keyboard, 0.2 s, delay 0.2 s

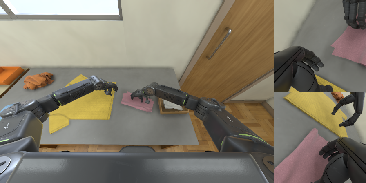R 0 632 366, -1 100 0, -95 -1 32, 65, tips 12 1 104, 17 78 105, 4 78 105, -10 78 102, -23 78 90. L -188 593 413, -5 100 -7, -57 -8 -82, 40, tips 12 -13 104, 18 -66 105, 3 -66 105, -11 -65 102, -23 -67 92. Base. Head 0 54. Camera 1445, 0 82 58, 100 0 0

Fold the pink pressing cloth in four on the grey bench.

R> f7
